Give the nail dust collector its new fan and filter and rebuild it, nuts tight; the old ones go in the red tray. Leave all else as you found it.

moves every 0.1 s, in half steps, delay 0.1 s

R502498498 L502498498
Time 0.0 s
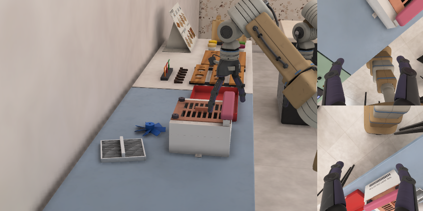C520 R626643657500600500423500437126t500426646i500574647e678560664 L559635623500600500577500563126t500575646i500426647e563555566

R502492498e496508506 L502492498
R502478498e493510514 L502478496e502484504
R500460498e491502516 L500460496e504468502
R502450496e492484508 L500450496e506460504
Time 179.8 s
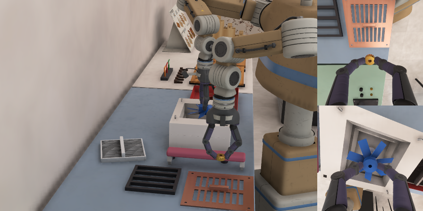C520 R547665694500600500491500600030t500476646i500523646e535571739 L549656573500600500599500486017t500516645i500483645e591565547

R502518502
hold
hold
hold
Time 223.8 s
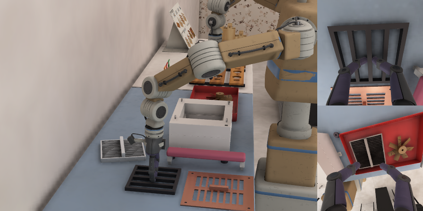C520 R565655773500600500542500591048t500467646i500532646e602565805 L501695613500600500517500598007t500511646i500487646e539591591

hold
Li500522490
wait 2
L504492500
L504488500
L502482500
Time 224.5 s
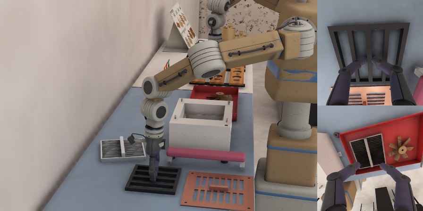C520 R565655773500600500542500591048t500467646i500532646e602565805 L501694612500600500517500598006t500511645i500488646e539590591

L502476502
L504458502
L506434504
L511412519
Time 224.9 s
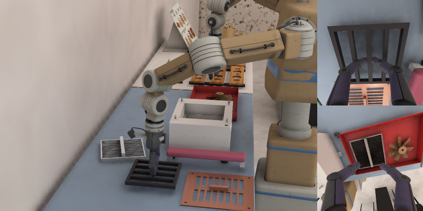C520 R565655773500600500542500591048t500467646i500532646e602565805 L501686613499600500517500598006t500511645i500488646e540584588

L522402535
L534408552
L541418566
L544430574
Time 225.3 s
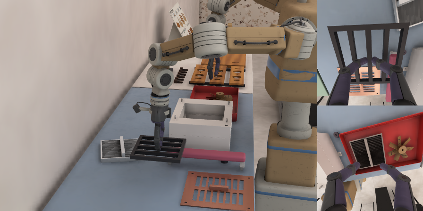C520 R565655773500600500542500591048t500467646i500532646e602565805 L507667623499600500517500598006t500511645i500488646e541574587

L548438582
L554454591498500500500e489462562
L556472593e488468572
L557484595e488484574
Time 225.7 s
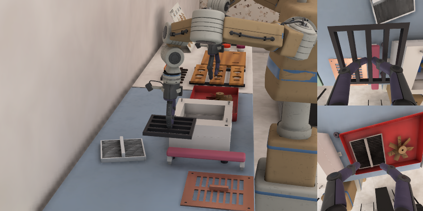C520 R565656773500600500542500591048t500467646i500532646e602565805 L517657642498600499517501598006t500511645i500488646e539566598

L557492595500500502500e490496582
L557496595e496492588
L559496597500500502500e503486596
L556494593e509490595
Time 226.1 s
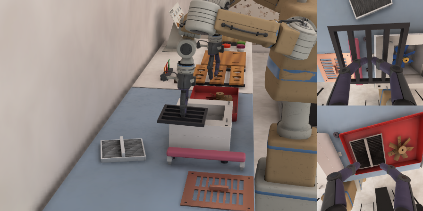C520 R565656773500600500542500591048t500467646i500532646e602565805 L529657664497600498517502598006t500511645i500488646e538563617

L557496597500500500500
L556498593500500502500
L556498591500500502500
L552506585
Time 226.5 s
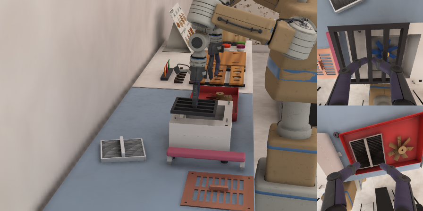C520 R565656773500600500542500591048t500467646i500532646e602565805 L541657685496600497517504598006t500511645i500488646e542564638

L543518568
L524524537
L510524510
L500514496
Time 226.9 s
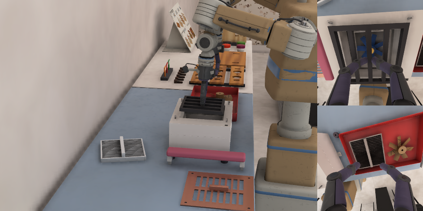C520 R565656773500600500542500591048t500467646i500532646e602565805 L547662695496600497517504598006t500511645i500488646e546569649

L500502496
L502496498500500502500
L502496498
hold
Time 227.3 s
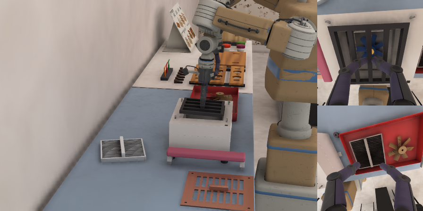C520 R565656773500600500542500591048t500467646i500532646e602565805 L547662695495600497517504598006t500511645i500488646e546569649

hold
hold
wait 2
L502498494
hold
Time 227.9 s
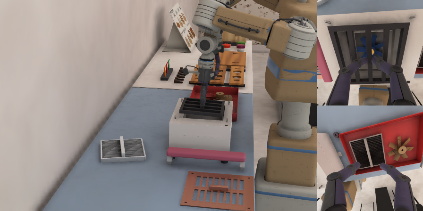C520 R565656773500600500542500591048t500467646i500532646e602565805 L547663695495600497517504598006t500511645i500488646e546569649

hold
hold
L502500498
L502506500498500500500
L502508500
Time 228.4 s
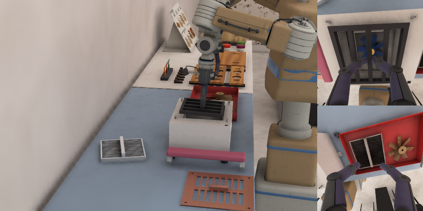C520 R565656773500600500542500591048t500467646i500532646e602565805 L546663695495600497517504598006t500511645i500488646e546570649

L504506498
L506504498
L506502500
L504502498502500498500
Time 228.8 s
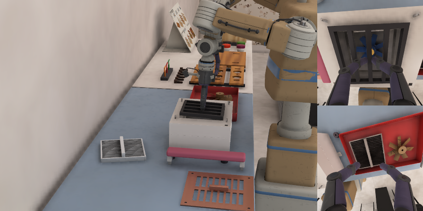C520 R565656773500600500542500591048t500467646i500532646e602565805 L547665695495600496517505598006t500511645i500488646e546571650

L502506496502500496500
L500506496504500496500
L500506496504500494500
L500502496
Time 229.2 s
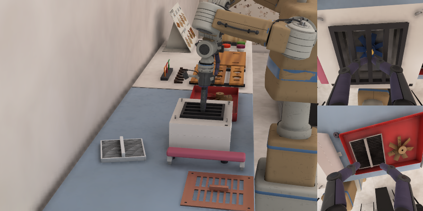C520 R565656773500600500542500591048t500467646i500532646e602565805 L547667695498600498517502598006t500511645i500488646e545572648

hold
hold
hold
hold
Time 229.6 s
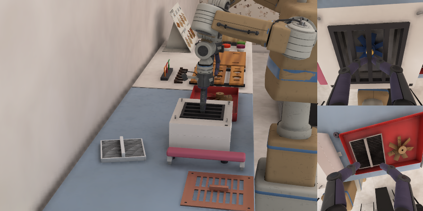C520 R565656773500600500542500591048t500467646i500532646e602565805 L547667695499600499517501598006t500511645i500488646e545573648

L502504498
L502514498
L502524496
L502528496
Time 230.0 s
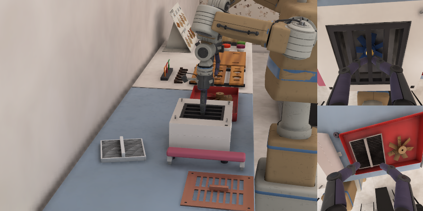C520 R565656773500600500542500591048t500467646i500532646e602565805 L547671695499600499517501598006t500511645i500488646e545575648

L502526498
L502520498
L502514498
L502508498t500489495i500517492
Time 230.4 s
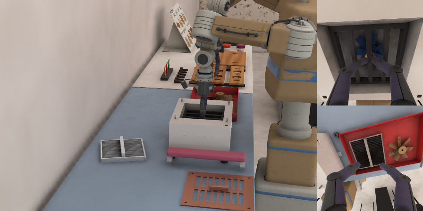C520 R565656773500600500542500591048t500467646i500532646e602565805 L547676695500600499517501598006t500511645i500488646e545579649

L502504496t500496499i500506498
Lt500501500i500499500
Lt500503500i500497500
Lt500505500i500495500
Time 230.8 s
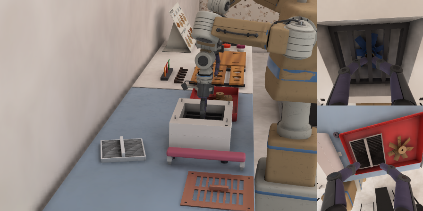C520 R565656773500600500542500591048t500467646i500532646e602565805 L547677695499600499517501598011t500513646i500485646e545579649

Lt500507500i500494500
Li500496500
hold
hold
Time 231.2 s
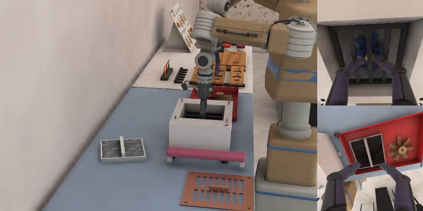C520 R565656773500600500542500591048t500467646i500532646e602565805 L547677695499600499517501598022t500519646i500481646e545579649

hold
L502488498
L502478498
L500464498
L498448494500498500500
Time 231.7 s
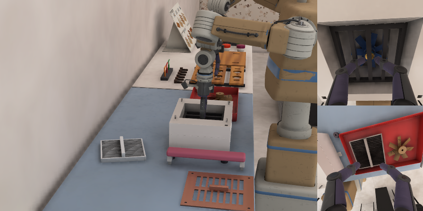C520 R565656773500600500542500591048t500467646i500532646e602565805 L547674695499600499517501598022t500519646i500481646e545576649

L495432482500490500500
L488424463500480500500
L475442437500462500500e479460435
L462462414500446500500e478462419
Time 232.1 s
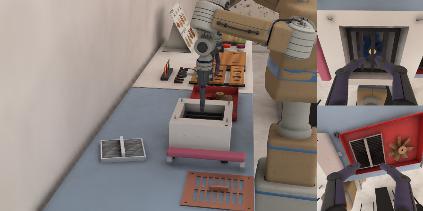C520 R565656773500600500542500591048t500467646i500532646e602565805 L545660690499600499506501600022t500519646i500481646e542567639

L459480406500438500500e480476415
L459488402500434500500e482492411
L459492402500436500500
L459492404500436500500
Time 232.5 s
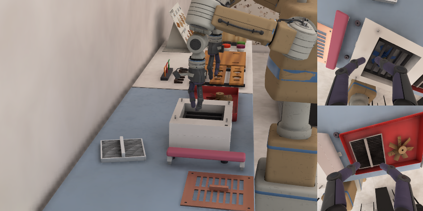C520 R565656773500600500542500591048t500467646i500532646e602565805 L535656670499600500460500592022t500519646i500481646e538564618

L459492402500434500500e502492414
L459492404500436500500e510486422
L459492404500436500500e512494422
L459492404500436500500
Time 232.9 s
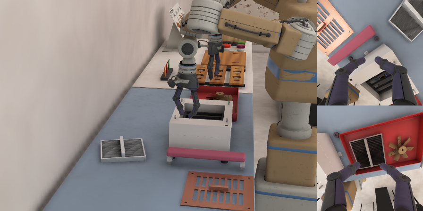C520 R565656773500600500542500591048t500467646i500532646e602565805 L526655648500600500421500561022t500519646i500481646e540562599

L457492402498434500500
L459494404498436500500
L461492406500438500500
L461492406500436500500
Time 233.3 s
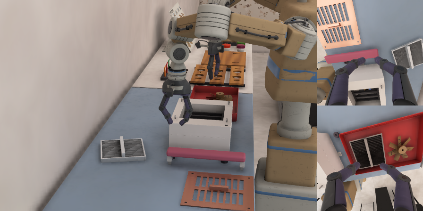C520 R565656773500600500542500591048t500467646i500532646e602565805 L516654627500600500401500516022t500519646i500481646e544564583

L459492406498434500500
L457492404498434502500
L459492406498438502500e513504477
L460492408500442502500e507502488
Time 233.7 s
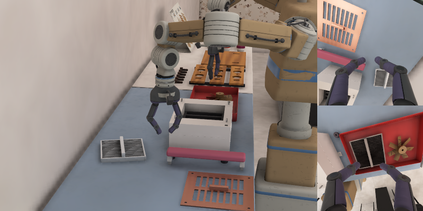C520 R565655773500600500542500591048t500467646i500532646e602565805 L507653606500600500406501467022t500519646i500481646e548566575

L464496414500456502500
L470504426498474500500
L480514453498486500500
R502498500 L491518482
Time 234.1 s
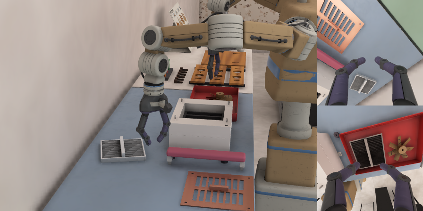C520 R565655773500600500542500591048t500467646i500532646e602565805 L499653588501600501419501441022t500520646i500481646e548568574

L500510498
L504500502
hold
hold
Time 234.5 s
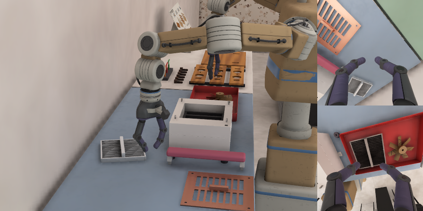C520 R565655772500600500542500591048t500467646i500532646e602565805 L499656587500600500420500440022t500520646i500481646e548569574

hold
hold
L502496504
L502496506
hold
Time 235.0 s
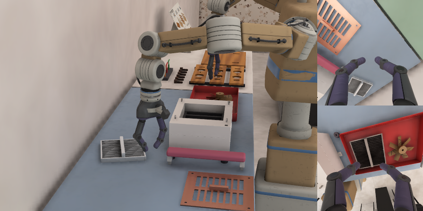C520 R565655772500600500542500591048t500467646i500532646e602565805 L498656588500600500420500441022t500520646i500481646e548569574

hold
hold
B500500495
B500500483
L504496502 B500499469
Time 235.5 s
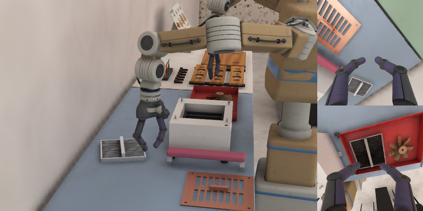C520 R566655773500600500543500590048t500467646i500532646e605565805 L497656589500600500419500442022t500520646i500481646e546569576

B500499456
B501499443
B501500435
B500499431
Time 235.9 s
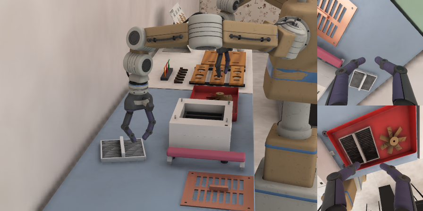C520 R580655783500600500556500583048t500467646i500532646e626565809 L485655611500600500411500454022t500520646i500481646e530569592

B500499428
B501499429
B501499432
B500499442
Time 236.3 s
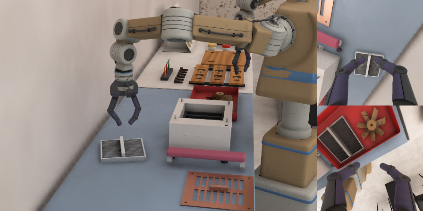C520 R604655792500600500573500569048t500467646i500532646e653565808 L474655644500600500403500474022t500520646i500481646e514569616

B500500451
B500500464
B500499479
hold
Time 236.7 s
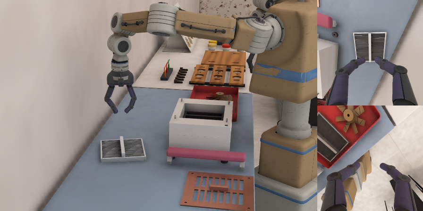C520 R619655795500600500581500558048t500467646i500532646e668565805 L471656666500600500401500487022t500520646i500481646e507569630

hold
hold
hold
hold
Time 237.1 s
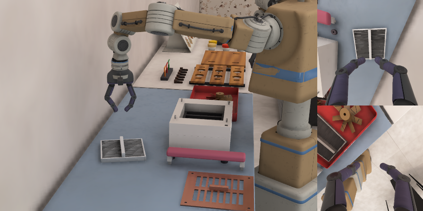C520 R619655795500600500581500558048t500467646i500532646e668565804 L471656667500600500401500488022t500520646i500481646e507569630

hold
L504506500
L504518500
L504536500
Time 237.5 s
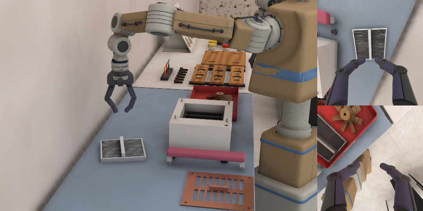C520 R619655795500600500581500558048t500467646i500532646e668565805 L471658667500600500401500488022t500520646i500481646e507570631

L502552500
L502568500
L504580500
L504572500
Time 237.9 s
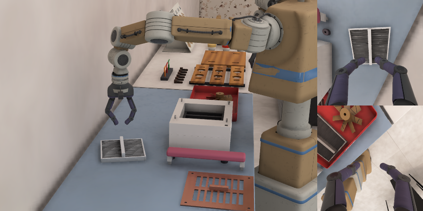C520 R619655795500600500581500558048t500467646i500532646e668565805 L471673667501600500401501488022t500520646i500481646e506579633

L504560500
L504542500
L504522500
L504508500
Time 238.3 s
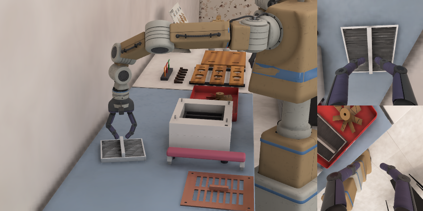C520 R619655795500600500581500558048t500467646i500532646e668565805 L471683667501600500401501488022t500520646i500481646e506585636

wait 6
L502496498
hold
hold
hold
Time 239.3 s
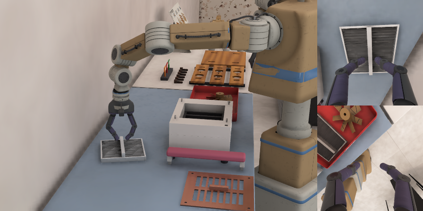C520 R619655795500600500581500558048t500467646i500532646e668565805 L471684667500600500401500488022t500520646i500481646e506585635

L502502496
L502510494500502500500
L504518496
L504522498
L502520498
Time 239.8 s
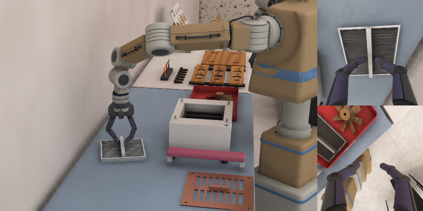C520 R619655795500600500581500558048t500467646i500532646e668565805 L471687667501600500401501489022t500520646i500481646e506587636

L502512498
L504506498
Lt500496500i500504500
L502498500
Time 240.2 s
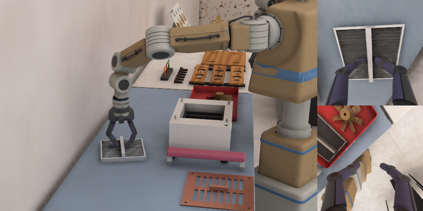C520 R619655795500600500581500558048t500467646i500532646e668565805 L471690666501600500401501489022t500519646i500481646e506589637

L502498500t500496500
Lt500496500i500504500
Lt500496500i500504500
Lt500496500
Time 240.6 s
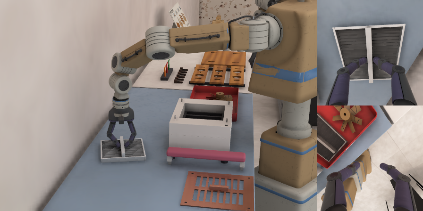C520 R619655795500600500581500558048t500467646i500532646e668565805 L471691667501600500401501489012t500514646i500486646e506589637

Lt500498500i500504500
Lt500497498i500505498
Lt500491496i500514494
Lt500485493i500522489
Lt500485493
Lt500485493i500522489
hold
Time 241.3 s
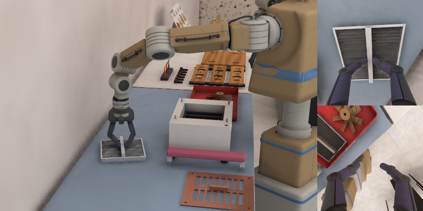C520 R619655795500600500581500558048t500467646i500532646e668565805 L471691667500600500401500489006t500511645i500488646e506589637

hold
L502494498
L502488498
L504482500
L504476500
L504460498
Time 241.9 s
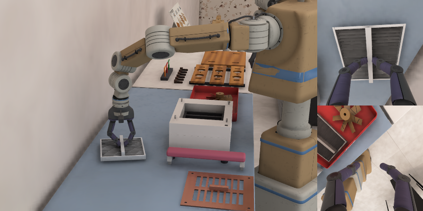C520 R619655795500600500581500558048t500467646i500532646e668565805 L471689667500600500401500489006t500511645i500488646e506587636

L504438500
L506416500
L510402500
L526398507
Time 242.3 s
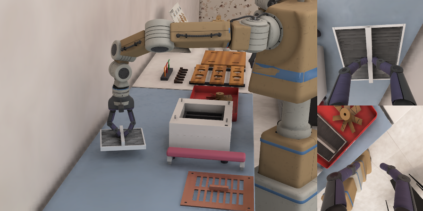C520 R619655795500600500581500558048t500467646i500532646e668565805 L471674667500600501401500489006t500511645i500488646e506578631

L541404514498498500500
L563422521498488500500e507458488
L583440528498476500500e508456494
L595462533500460500500e506468504
